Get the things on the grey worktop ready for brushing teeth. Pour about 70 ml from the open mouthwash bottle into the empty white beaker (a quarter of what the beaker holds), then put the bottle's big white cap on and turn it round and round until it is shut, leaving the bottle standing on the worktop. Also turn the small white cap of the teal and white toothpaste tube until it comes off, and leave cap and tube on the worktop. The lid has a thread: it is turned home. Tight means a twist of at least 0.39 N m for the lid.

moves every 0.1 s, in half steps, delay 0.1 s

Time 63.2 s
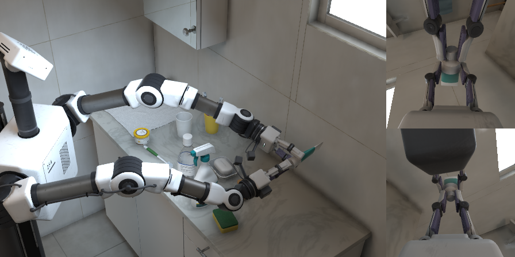C536 R572755554583487554513410459018e451735521 L583753561579530446490592537040e464718610

R493498499462506474500
R493498499436510458500
R493498499419514448500
R493498499409514440500
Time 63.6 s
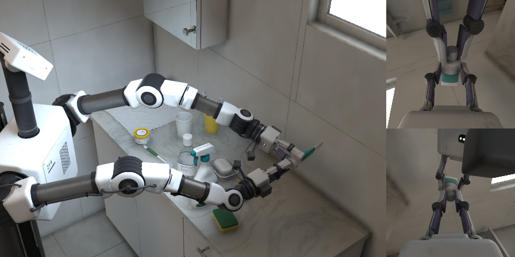C536 R572755554583487554492401488018e451735521 L583753561579530446491592537040e464718610

R493498499408514439500
R493498499408514439500
R493498499408514439500
R492496501408514439500
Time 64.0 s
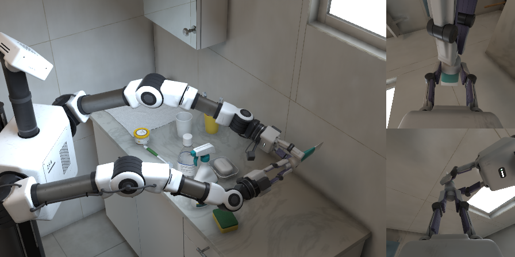C536 R572756553583487554459420544018e451735521 L583753561579530446491592537040e464718610

R492496501406514438500
R492496501406514438500
R492496501408514439500
R492496501409514440500
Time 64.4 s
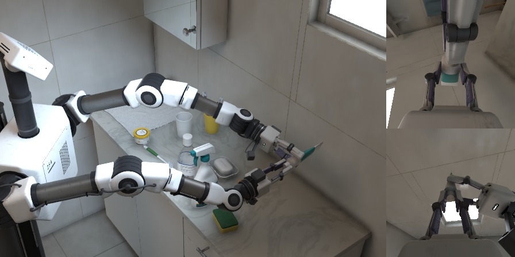C536 R572756553584487553446494584018e451735521 L582753561579530446490592537040e464718610

R492496501408512439500
R493496499406512440500
R493496499406514440500 L494500501498500499500
R493498499408514439500
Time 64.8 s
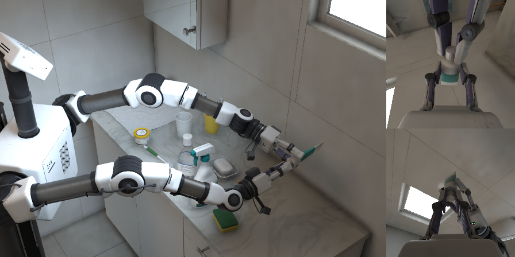C536 R572756553583487554462557573018e451735521 L582753561579530446490592537040e464718610

R492498501409514440500
R493498499408514439500
R493496499406514440500
R493498499408514439500
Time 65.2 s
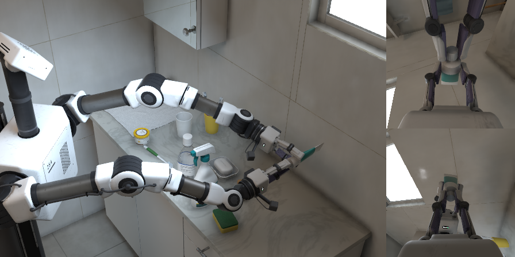C536 R572756553583487554501597522018e451735521 L582754561579529445491592537040e464718610

R493498499408514439500
R493498499408514439500
R493498499409514440500
R492498501409514440500 L493496499499500502500
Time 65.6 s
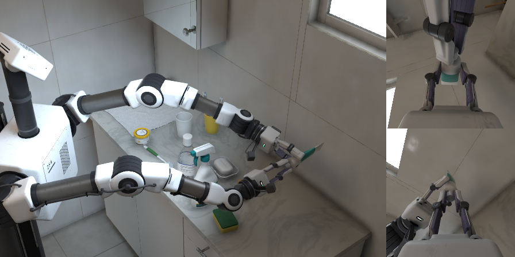C536 R572755553583487554543576452018e451734521 L583754561579529446491592537040e464718610

R492498501408514439500
R492498501408514439500
R493500499408514439500
R493500499408514442500
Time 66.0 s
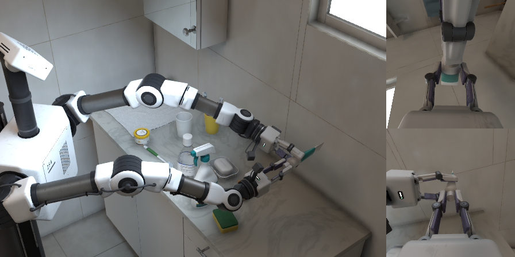C536 R571755553583486554555510417018e451734521 L583753561579530446491592537040e464718610

R493500499414514444514
R494500501443508463500
hold
R494496498495500496500
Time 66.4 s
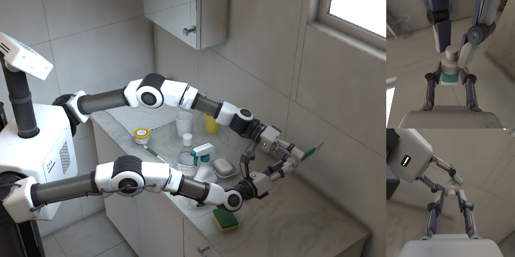C536 R571756554583486554543454422032e451734521 L583753561578530446490593537040e464718610

R493498499503500503500
R494496501518498513500
R496496502539494525500
R496496499563490540500
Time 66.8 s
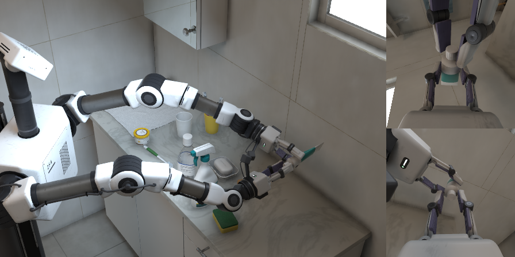C536 R571756553583487554545458421032e451734521 L583753561578530446490593537040e464718610

R496498499580486551500
R494498498589484559500
R493498499591484560500
R493498499592486558500
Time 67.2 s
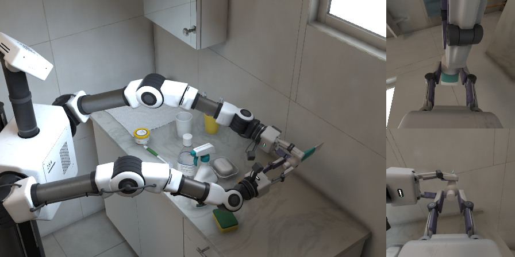C536 R571756553583487554556526421032e451735521 L583753561578530446490593537040e464718610

R494498501592486558500
R494498501592484558500
R496496499591484560500
R496496499591484560500
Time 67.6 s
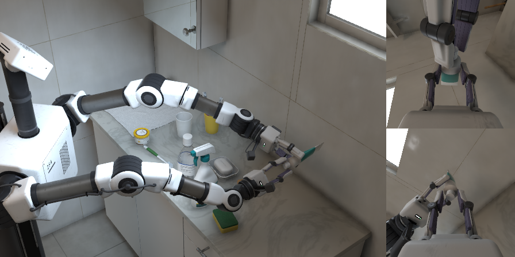C536 R571756554583486554537585464032e451734521 L583753561578530446490593537040e464718610

R494496501590486557500
R494498501590486557500
R494498501592484558500
R496498499592484558500
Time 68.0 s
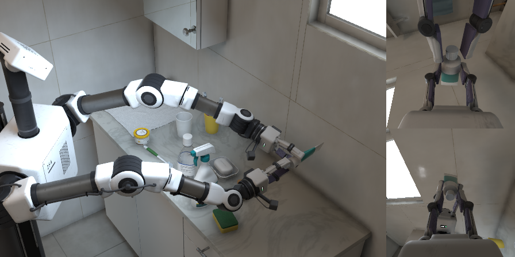C536 R571755554583486554499597526032e451734521 L583753561578530446490593537040e464718610

R494498498591484560500
R493498499591486560500
R493498499591486560500
R494498501592486558500
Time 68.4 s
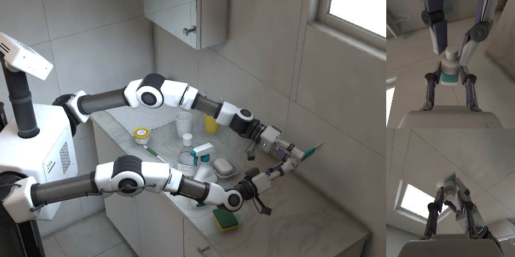C536 R571756553583487554464562570032e451734521 L583753561578530446490593537040e464718610

R496498499590486557500
R496498499590484557500
R494498501592484558500
R494498501591486560500
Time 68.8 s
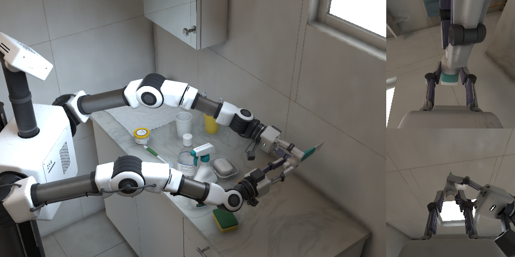C536 R571756553583486554444481581032e451735521 L583753561578530446490593537040e464718610

R494496501585486555500
R494496501556490536500
R494498498524496515500
hold
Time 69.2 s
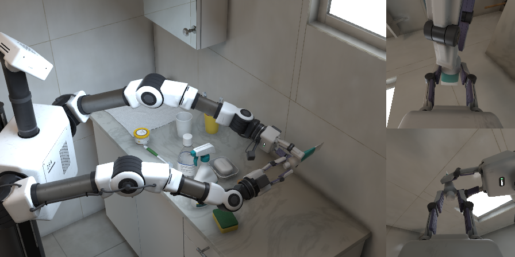C536 R571755554583486554452432556032e451735521 L583753561578530446490593537040e464718610

R494498501500500500475
hold
hold
hold
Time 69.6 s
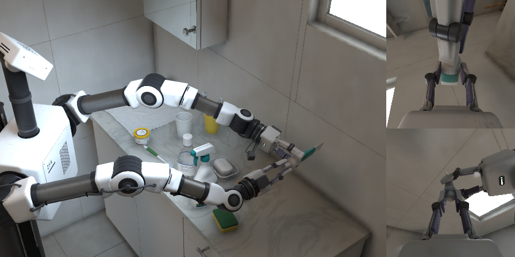C536 R571756554583487554453430554018e451735521 L583753561578530446490593537040e464718610

hold
hold
R494496498482504487500
R494496498459506474500
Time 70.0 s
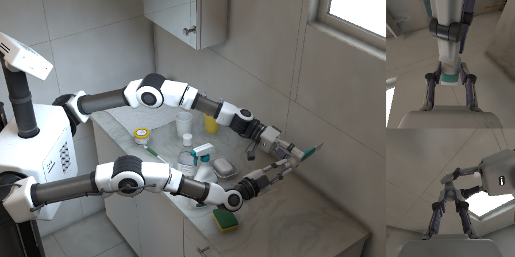C536 R571756554583487554453431555018e451734521 L583753561578530446490593537040e464718610

R491498498436510458500
R491498498421512448500
R491498498412514443500 L493500502
R491496498411514441500
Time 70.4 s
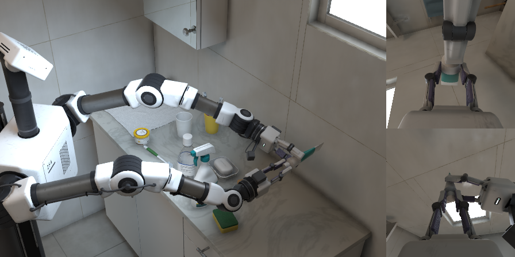C536 R571756553583487554445479581018e451734521 L582753561578530445491592537040e464718610

R491496498409514440500
R491498498411514441500
R491498498409514440500
R492498501409512440500
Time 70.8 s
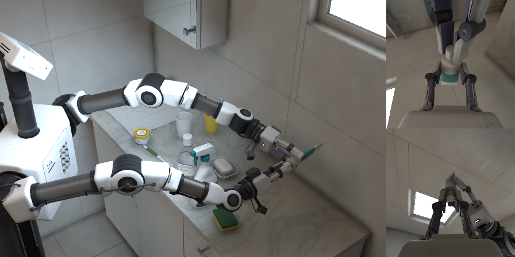C536 R571756553584487553460551576018e451733521 L582753561578530445491593537040e464718610

R492498501409512440500
R491498498411514441500
R491498498409514440500
R491498498409514440500
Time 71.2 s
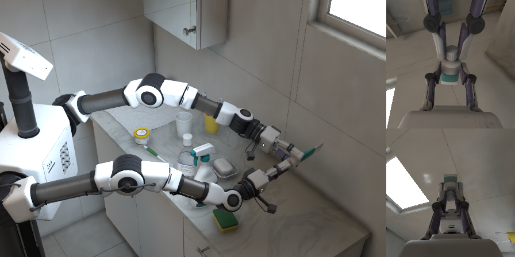C536 R571756553583487554491592537018e451734521 L582753561578530445491592537040e464718610

R493498499411514441500
R493500499411514441500
R492500501409514440500
R490500499409514440500
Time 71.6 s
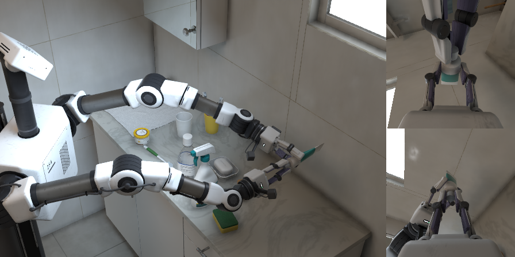C536 R571755553583487554531592474018e451733521 L582754561578530445491592537040e464718610

R490500499409514440500
R491500498411512441500
R493500499411512441500
R493500499409514440500
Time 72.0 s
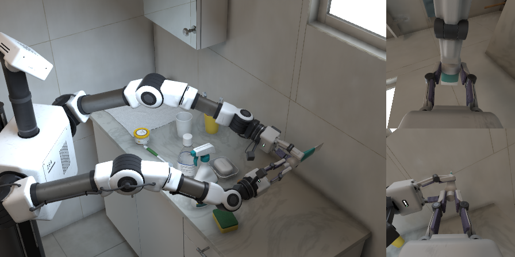C536 R571755553583487554554541426018e451733521 L582754561578530445491592537040e464718610

R492500501409514440500
R492500501415514445500
R493500499444508464500
hold
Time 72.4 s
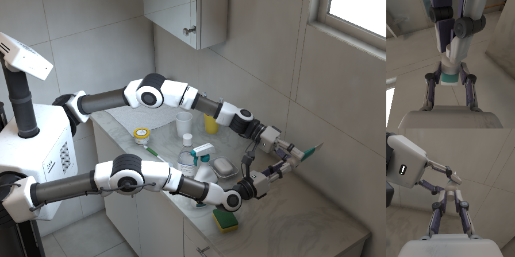C536 R571755553583487554548468418018e451733521 L583754561578530446491592537040e464718610

hold
hold
R479500491500500500500
R463504482
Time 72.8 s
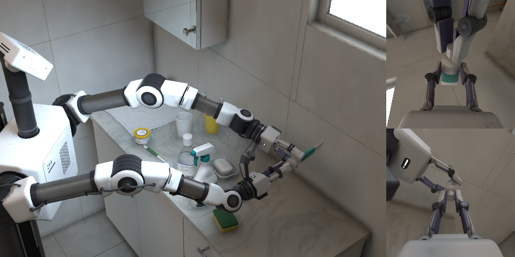C536 R571756553583487554545458421018e451733521 L583754561578530446490592537040e465718610

R450510485500494503500
R445516501499486510500 L493500502501500498500
R445534538498470524500 L494510511512508495500
R449554574496454539500 L496522523522518489500
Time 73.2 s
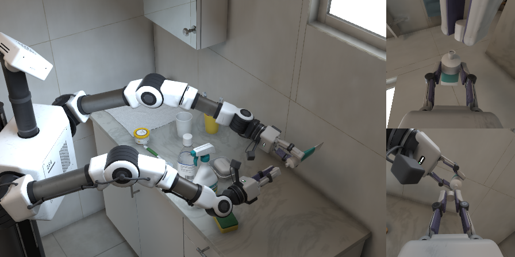C536 R562758551582489557548459423018e448725520 L582753561578530446491592537040e464718610

R447574589492450550500 L498536537534526484500
R443584578485456558500 L499550548542532483500
R438590555478464565500 L494560557550536484500
R437596536471472567500 L489566566552538484500
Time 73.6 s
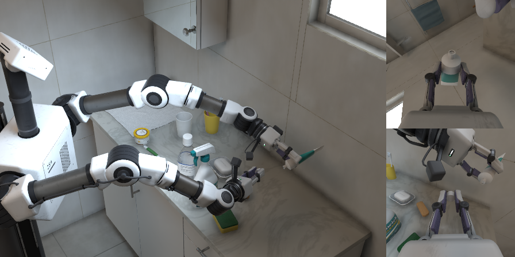C536 R551774567558519580582479446018e449726522 L583762569571537440509580560040e468722616

R440598513463482563500 L484574575553538487500
R445598494457492561500 L481580583553538489500
R453592472453504557500 L479582591553536492500
R463586454447514552500 L475586599554536495500
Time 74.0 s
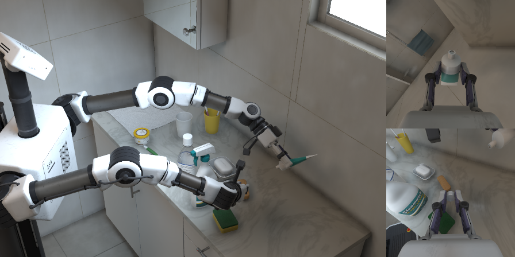C536 R540794569532558574590505457018e449729525 L581777585558554439534552578040e472729625

R474576437443522544500 L471584603551534498500
R482566425439528535500 L469582607550532503500
R492554416439532527500 L466576607547530506500
R496548411438534521500 L465570608546528507500
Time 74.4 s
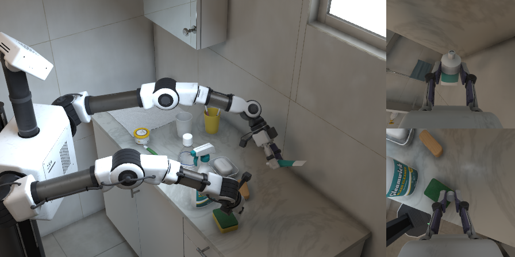C536 R536807558521586547581511443018e450733527 L577793603546571447552526581040e474736634

R492556425451524519500 L460566610544526510500
R483566449465510517500 L459562612542524512500
R483566473483502512500 L455558613541524513500
R489556488493500505500 L454552615540522515500
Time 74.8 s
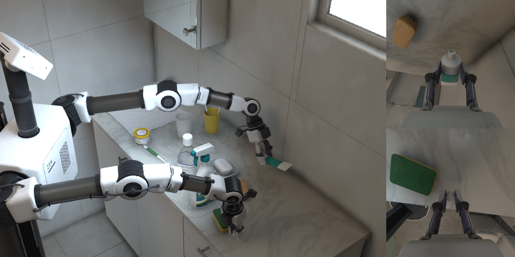C536 R535821544511599512571501430018e452744527 L570809629531589466568504573040e475743642

R491540495 L453550607537520515500
R493524496 L457550589530516514500
R493510496 L468556557521510509500
L480560525
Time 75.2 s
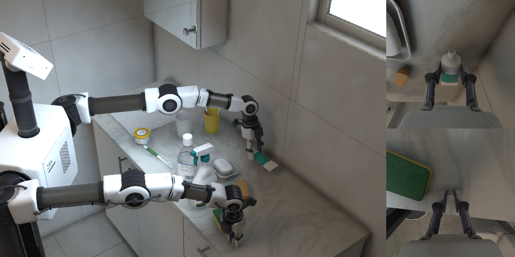C536 R535828543510599510571501430018e453753527 L563818648519597482577496564040e475751648

L487550503504502501500
L491532495
L489514494
hold
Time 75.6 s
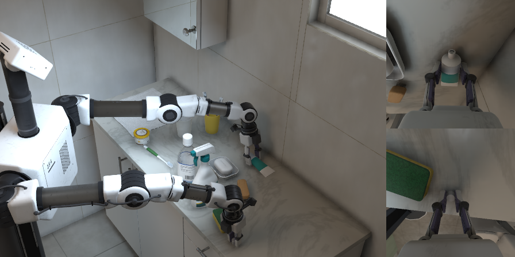C536 R535828543510599510571500430018e453754527 L562829652517598487578495562040e475762648

hold
hold
R494498498 L491498498
hold
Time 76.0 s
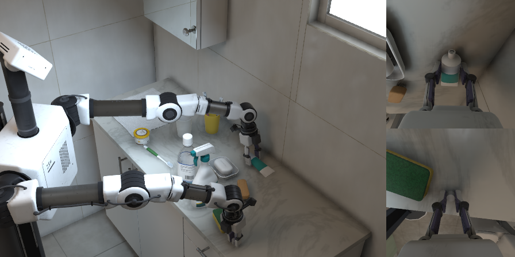C536 R535828543510599510571500430018e453754527 L562828652517598487578495562040e475761648

hold
hold
L491496498
hold
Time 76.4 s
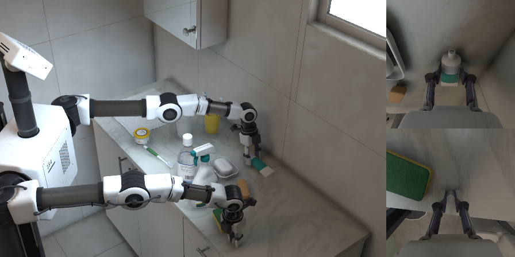C536 R535828543510599510571500429018e453754527 L562828652517598487578495562040e475761648

hold
hold
R491498498500500500515 L490496497500500500519
hold
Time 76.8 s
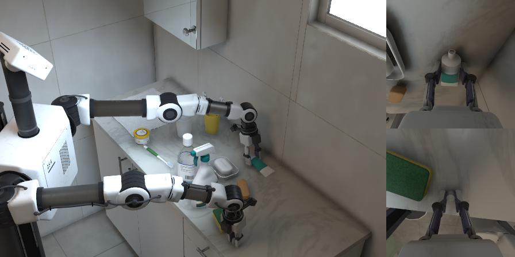C536 R535828543510599510571500430018e453754527 L562828652516598487578495562040e475761648

hold
hold
hold
R493486496 L490486497
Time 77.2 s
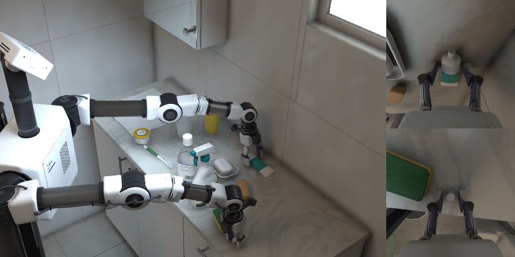C536 R535828543509599510571500430033e453754527 L562828652516598487578496562059e475761648

R490470497 L490470497
R488440495 L488440498
R488408495 L487408500
R490388497 L486388501
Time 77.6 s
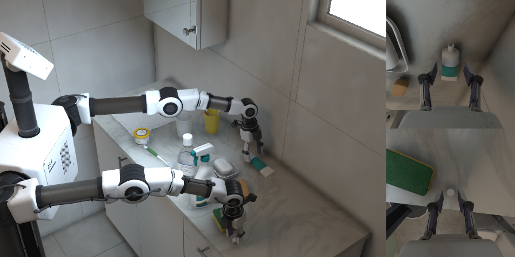C536 R535821543510599510571500429033e453748527 L562821652516598487578495562059e475754648

R491384498 L487384500
R493398499 L488396498
R494414498 L491414498
R493444496 L491444498
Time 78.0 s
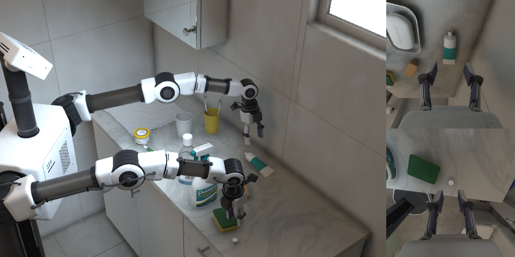C536 R534801543510599510571500429033e451735528 L561802652517598487578495562059e473739649

R493474496 L491474498
hold
hold
hold
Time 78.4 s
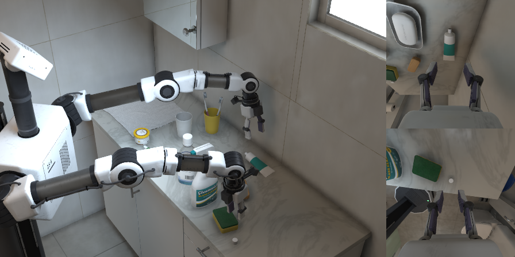C536 R534794543510599510571500429033e450733527 L561795652516598487578495562059e473737649

hold
hold
R493498496 L490496497
R491498495 L489496494
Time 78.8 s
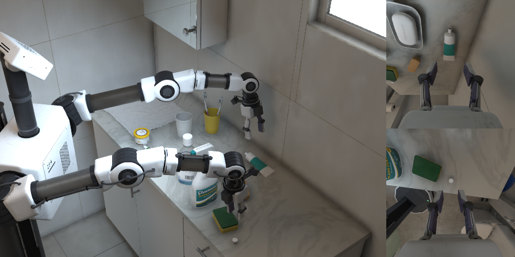C536 R534794543509599510571500429033e450733527 L561795652516598487578496562059e473737649

hold
hold
hold
hold
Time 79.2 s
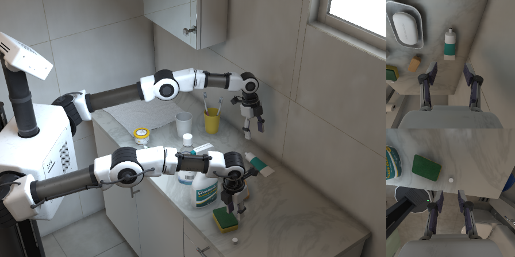C536 R534794542509599510571500429033e450732527 L561794652516598487578495562059e473736649

hold
hold
L491498498
hold
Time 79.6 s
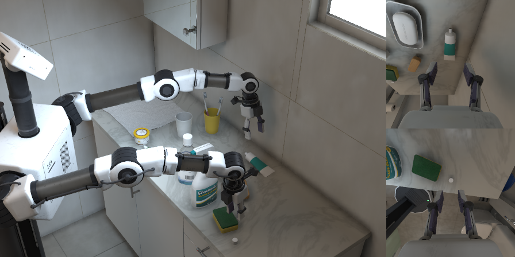C536 R534794542509599510571500429033e450732527 L561794652516598487578496562059e473736649

hold
hold
hold
hold
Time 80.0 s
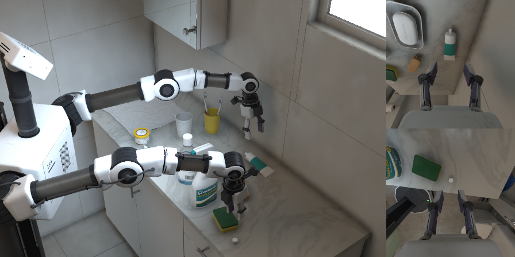C536 R534794542509599510571500429033e450732527 L561795652516598487578496562059e473736649

hold
hold
hold
hold
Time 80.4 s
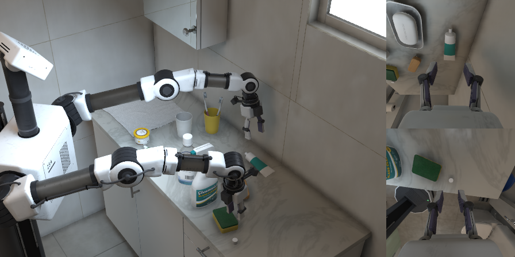C536 R534794542509599510571500429033e450732527 L561795652516598487578496562059e473736649

done
